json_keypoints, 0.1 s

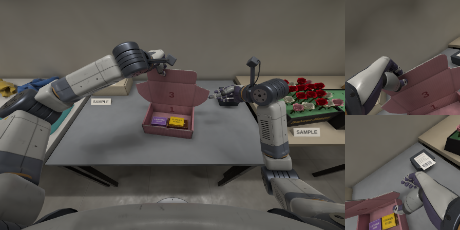R 562 -201 200, 32 76 -56, 75 -57 -35, 71, tips 15 4 125, 21 90 126, 4 90 125, -12 90 122, -28 92 108. L 603 36 293, 39 -24 -89, -89 13 -43, 0, tips 15 -38 124, 19 -50 125, 4 -50 125, -12 -50 122, -29 -52 110. Base. Head 0 50. Camera 126 0 564, 65 0 -76, 0 -100 0
{"right": {"points": [523.7, -292.4, 267.2, 528.1, -175.1, 215.5, 596.1, -226.7, 184.0], "thumb": [14.8, 3.8, 124.6], "index": [21.3, 89.8, 125.7], "middle": [4.0, 89.8, 125.4], "ring": [-12.5, 90.4, 121.8], "little": [-27.6, 92.1, 108.1]}, "left": {"points": [555.7, 64.0, 399.6, 594.2, 37.0, 288.8, 612.0, 34.4, 297.4], "thumb": [15.5, -38.1, 124.0], "index": [19.4, -50.3, 125.2], "middle": [4.3, -49.9, 125.4], "ring": [-12.5, -50.2, 122.5], "little": [-28.8, -52.1, 110.3]}, "base": [0.0, 0.0, 0.000], "head": [0.001, 0.869]}

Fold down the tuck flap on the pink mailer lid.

{"right": {"points": [524.5, -292.3, 267.0, 528.6, -174.8, 215.3, 597.0, -226.8, 183.6], "thumb": [14.8, 3.9, 124.6], "index": [21.3, 89.9, 125.7], "middle": [4.0, 90.5, 125.4], "ring": [-12.4, 90.8, 121.8], "little": [-27.5, 91.7, 108.2]}, "left": {"points": [532.2, 68.3, 381.0, 588.4, 38.5, 278.7, 604.5, 36.1, 290.2], "thumb": [20.5, -76.9, 100.9], "index": [18.4, -26.4, 113.2], "middle": [5.3, -36.9, 118.5], "ring": [-11.5, -43.4, 118.6], "little": [-26.5, -47.1, 108.2]}, "head": [-0.002, 0.869]}
